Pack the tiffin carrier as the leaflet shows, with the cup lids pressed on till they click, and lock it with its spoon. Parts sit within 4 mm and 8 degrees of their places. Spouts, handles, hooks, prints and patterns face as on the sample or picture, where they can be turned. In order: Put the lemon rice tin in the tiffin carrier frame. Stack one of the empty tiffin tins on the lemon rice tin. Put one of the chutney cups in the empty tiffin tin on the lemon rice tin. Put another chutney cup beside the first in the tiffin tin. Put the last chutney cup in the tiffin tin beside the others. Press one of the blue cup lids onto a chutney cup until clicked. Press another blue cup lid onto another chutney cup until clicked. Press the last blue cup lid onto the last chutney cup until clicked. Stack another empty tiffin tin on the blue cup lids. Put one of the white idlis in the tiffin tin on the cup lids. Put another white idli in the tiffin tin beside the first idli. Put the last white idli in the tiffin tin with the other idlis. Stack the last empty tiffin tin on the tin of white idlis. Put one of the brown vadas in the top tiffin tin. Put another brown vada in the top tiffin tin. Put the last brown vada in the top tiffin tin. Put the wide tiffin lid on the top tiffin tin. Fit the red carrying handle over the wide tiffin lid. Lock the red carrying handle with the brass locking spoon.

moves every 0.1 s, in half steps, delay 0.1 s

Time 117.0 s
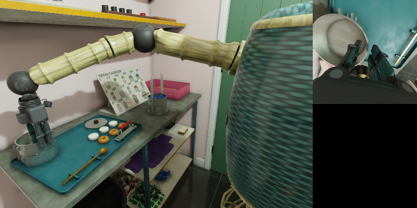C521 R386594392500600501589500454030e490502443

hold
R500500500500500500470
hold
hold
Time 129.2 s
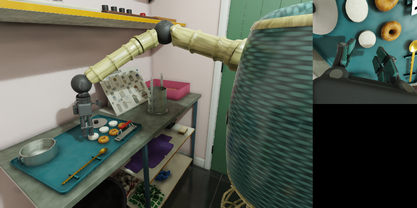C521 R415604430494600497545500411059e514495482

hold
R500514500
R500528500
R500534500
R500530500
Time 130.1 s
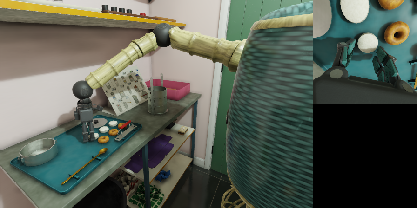C521 R415611430494600497545500411059e512498481

hold
hold
R499500499500500500497
hold
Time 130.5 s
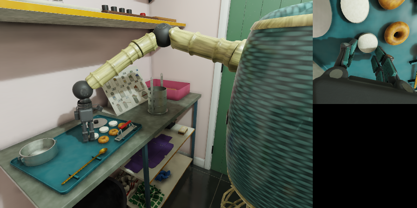C521 R414612430494600497545500411050e512498481

hold
hold
hold
R503480500e508498509
R508460503
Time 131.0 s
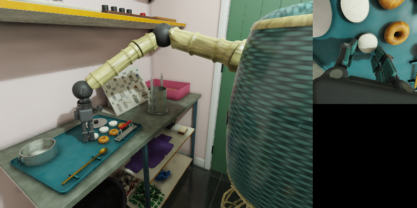C521 R414611430494600497545500411049e513498482

R532446516500502500500
R559442530
R578448542500502500500e574452551
R589460548500504500500e581460556
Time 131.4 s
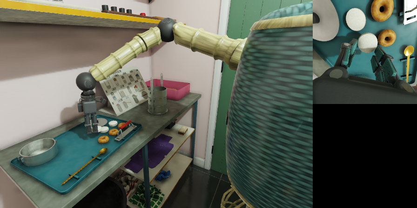C521 R426598436493600498544501410049e524488489

R592468550501504499500e585464555
R594468549501502499500e588466549
R594468549503502500500e591468546
R594466549503504500500e595472545
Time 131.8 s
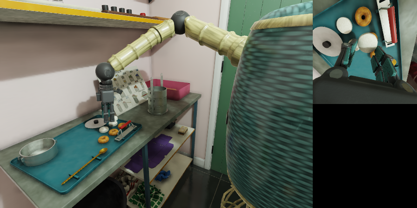C521 R443592446493600499542502409049e544480501

R594466549e598476542
R594468549501502499500e601480539
R594466549501504499500e604484537
R594466549504504499500e607490534
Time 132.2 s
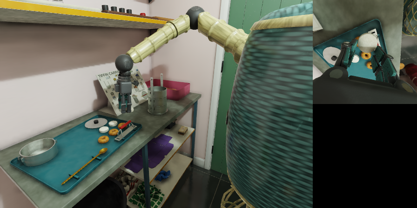C521 R466584458492600500539504408049e567476511

R594466549e610496531
R594468549501504499500e614502527
R592466550503504500500e617510524
R591464552504502499500e620518521
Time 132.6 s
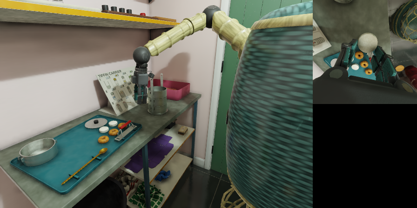C521 R484577468491600502537506407049e593476518

R588462555504502499500e620524519
R582462560504504499500e620534516
R576462566
R566466572501502499500
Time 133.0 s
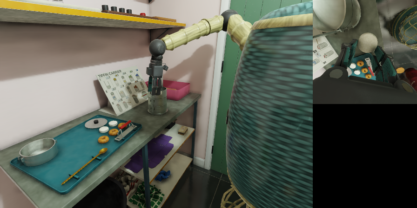C521 R502569481490599505535508407049e620484522

R542480587
R513496601503500497500e542538507
R487512603504500499500
R473522597
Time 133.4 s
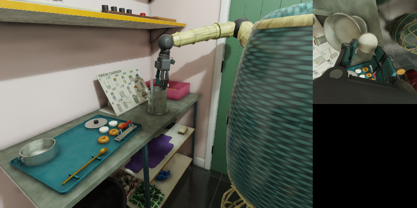C521 R508566504490599506535509407049e631493523

R474520577
R477516552
R487508527
R494502506503500500500
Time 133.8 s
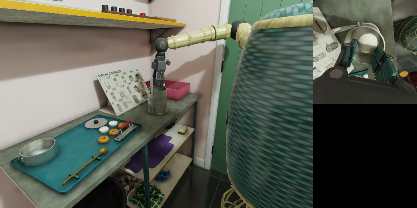C521 R503570516490599506535509407049e627492524

hold
hold
hold
hold
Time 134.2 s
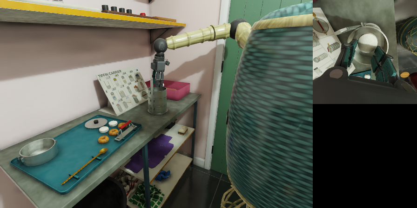C521 R503570516490599507535510407049e627492524

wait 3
R501514499
R501530499
R503540500e497516506
R504542502e497520506
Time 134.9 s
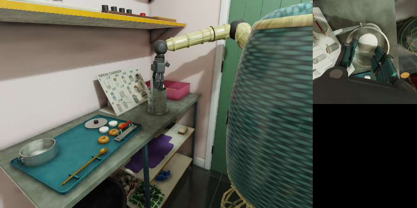C521 R503576516490599507535510407049e626494524

R504538502e498514504
R503530500e497510503
R501522499
R500516497
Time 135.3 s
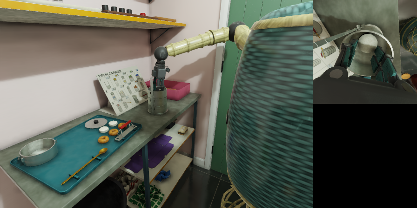C521 R504583517490599507535510407049e626496525

R500508497
R500502497500498500505
hold
hold
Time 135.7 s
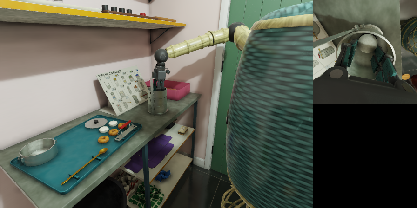C521 R504584516490599507536510407054e626496525

hold
hold
hold
R499480499
R499462499501500499505
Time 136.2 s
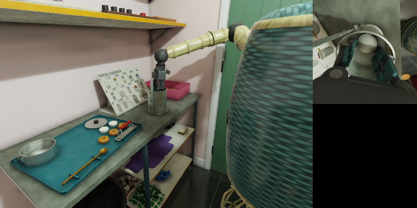C521 R504583516490599507536510407054e626496525

R497448497
R490444498500502500500
R473454509499512501500e477480497
R450470523499524501500e452468496
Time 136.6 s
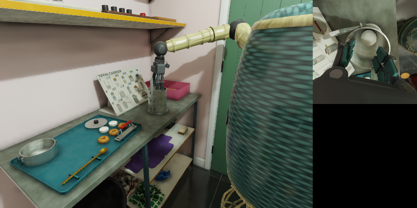C521 R501572517490599508532510406059e624491524

R426484526497534500500e420458494
R409490520497542500500e401458492
R407500495497542503500
R410510467498540504500
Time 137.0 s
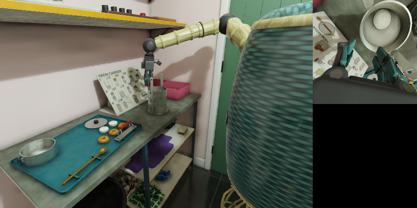C521 R481570519492599508500508400059e604482522

R418520446498536504500
R425526433498534504500e410482481
R431534430497532506500e416492481
R434542430497532506500e416492478
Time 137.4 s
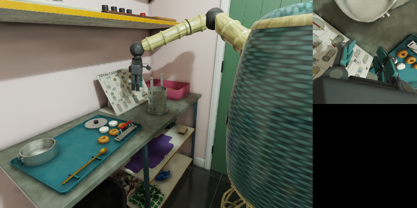C521 R466576507492599508477506403059e583477517

R437546430497532506500e417496477
R438548432497530506500e417498474
R441550432498530504500e414502471
R441550432500530506500e413504467
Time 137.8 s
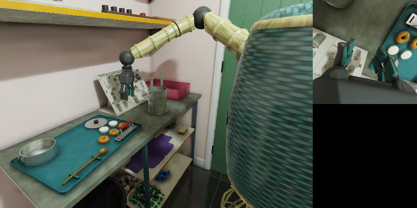C521 R453586492491599509454504411059e563477510

R441552432500530506500e413506464
R442552431498530504500e413510461
R444552432498530504500e415512457
R446548438498530504500e419514455
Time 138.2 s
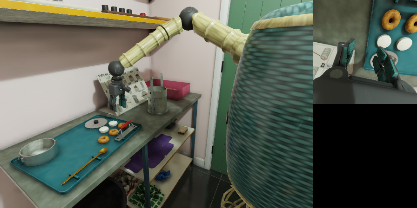C521 R438599475490599511432502427059e544479500

R457538449500522503500e437512463
R471524467500514503500e458508473
R486512483500508503500e480506488
hold
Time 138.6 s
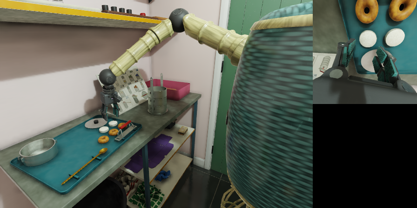C521 R433604469490599512425501434059e534481494

hold
hold
R503514500
R503526500
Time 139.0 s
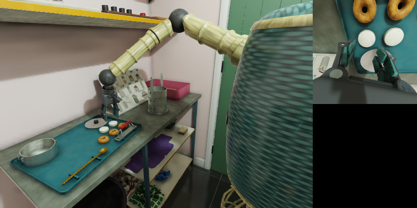C521 R433605469490599512425500434059e533481494

R501532501
R500530500
R500518500
hold
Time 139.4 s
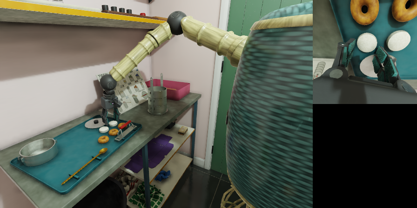C521 R433611469490599512425500434059e531484494

hold
R501498499500500500489
hold
hold
hold
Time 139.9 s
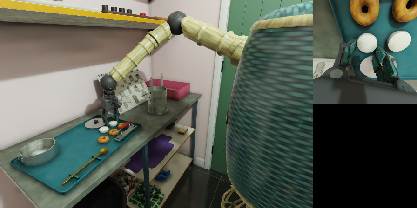C521 R433611469490599512425500434050e531484494

hold
hold
R500480500e510494504
R504458504e520482506
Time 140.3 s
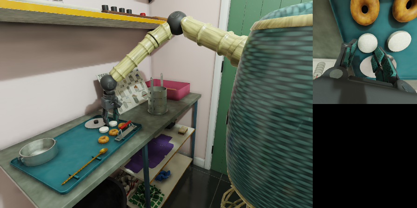C521 R433611469490599512425500434049e532483494

R522438520500508500500e539466512
R543428536501516499500e556456518
R558432552501522499500e569456523
R566442561500526497500e573460524
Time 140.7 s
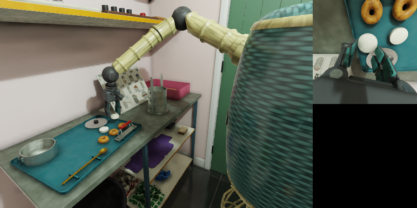C521 R440597475491599513420501440049e544474498

R569446564500526497500e576466525
R569446564502526496500e576468522
R569444564502526496500e576470519
R571444563502528496500e576472516
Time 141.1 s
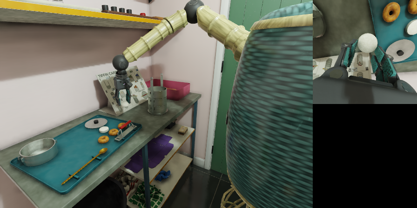C521 R456583491496599515409502459049e561467504

R571444563502528496500e575476515
R572446564503526494500e575478512
R573450563502526493500e573482510
R576456563500528494500e573486510
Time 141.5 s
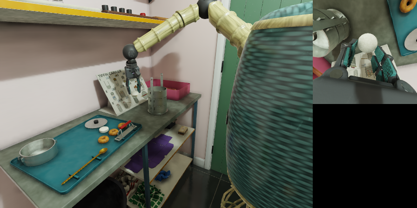C521 R470573504501599517403505476049e579463507

R582466563502528496500e578490512
R588478555502528496500e578496512
R593494528500530494500e575498509
R592506501500530494500e568496505
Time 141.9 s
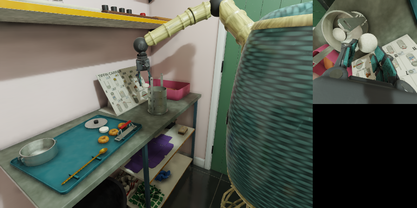C521 R488567517507599516400507497049e597462510

R573510481502524496500e550494500
R547508474500516497500e528494498
R522506482500508497500e511496497
hold
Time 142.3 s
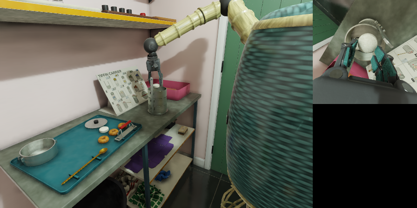C521 R502569513511598515401509513049e605461510

R500500497
hold
hold
hold
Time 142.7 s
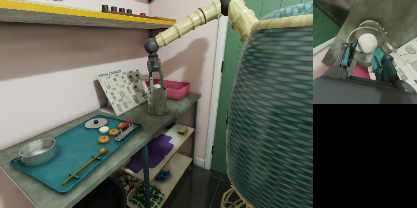C521 R503569513512598515401510513049e604461510

R499514499
R500530497
R502542496
R500544494e484516510
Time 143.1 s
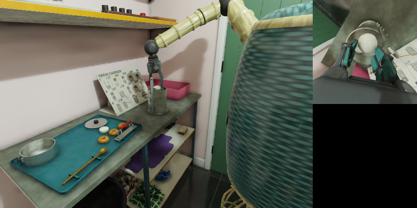C521 R503573513512598514401510513049e602462511

R500538494e487518510
R500532497
R499522499
R500516497
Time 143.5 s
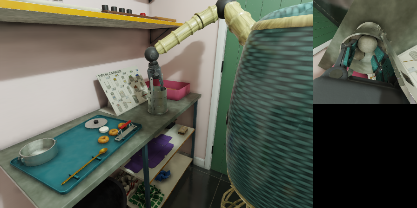C521 R503582512512598514401510513049e599464512

R501508499
R501504499500500500505
hold
hold
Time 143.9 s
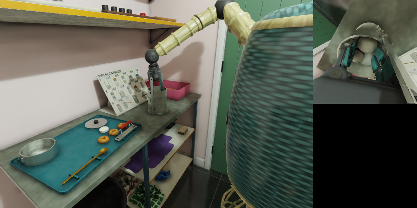C521 R503583512512598514401510514055e599465513

hold
hold
hold
R500478500
R499458501500500500505e517488495
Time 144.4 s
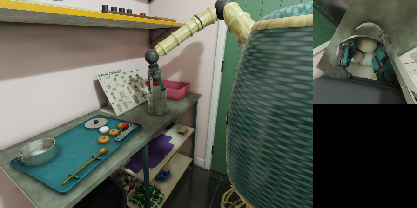C521 R503582512512598514401510514054e600464512

R499444501e520486495
R494444503500498500500e514486492
R464458506497486500500e486492494
R432478507496472501500e455504499
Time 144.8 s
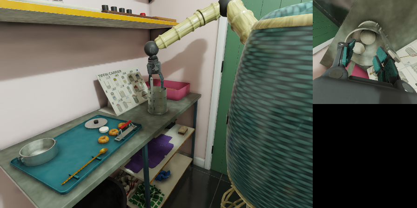C521 R499570513510599514401509509059e601462511

R408494502494462500500e432512501
R398504492493458501500e422520502
R403512468490458501500e419522499
R412522445489460503500e422522497
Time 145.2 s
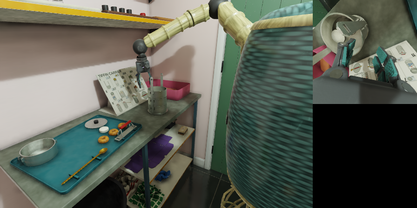C521 R479571511507599510403509478059e584465510

R420528427489462503500e425522494
R429532419487466501500e427524492
R437538416487468498500e427526490
R440542416487468498500e427530490
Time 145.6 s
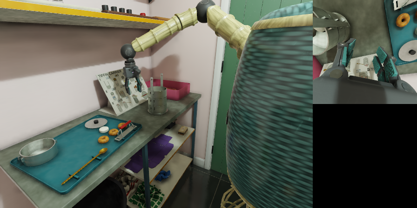C521 R463578494506600503412507452059e567470508

R441544415487468498500e425534488
R443546414487468498500e424538484
R444548415487470495500e423540480
R446546417487470495500e419540475
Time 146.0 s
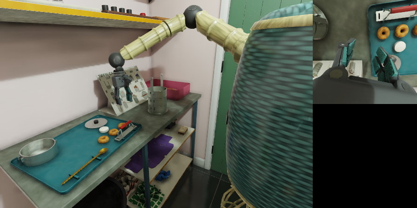C521 R449589473511599494429504430059e550478504

R446546417490468496500e420540471
R446546417492470497500e419544467
R446546417493470496500e419546461
R448544422493470496500e423542457
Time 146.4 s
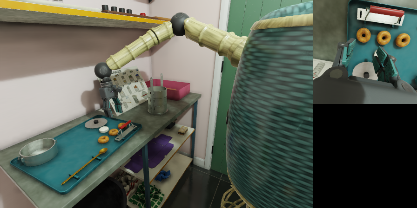C521 R438598457516598492445502416059e531488495

R458534438494478497500e441536465
R471522458497486500500e461526476
R488510478499492501500
hold
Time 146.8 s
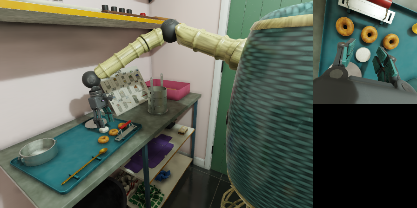C521 R432604447519598491456501410059e522493489

R501500499500500500500
hold
R500502500
R500514503
R500526503
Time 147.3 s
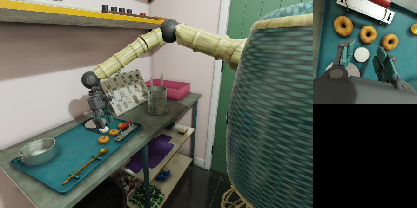C521 R432604446519598491456501410059e521494489

R501532501
R500528500
R500516500500500500500
hold
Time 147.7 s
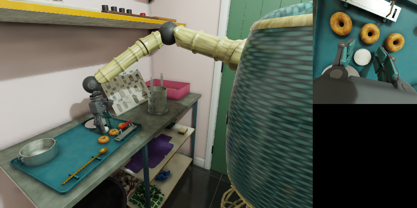C521 R432611447519598491456501410059e520497489

R501500499
R501500499500500500489
hold
hold
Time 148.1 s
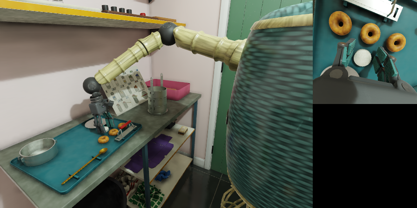C521 R432611447519598491456500410051e520497489

hold
hold
hold
R500480500e507494504
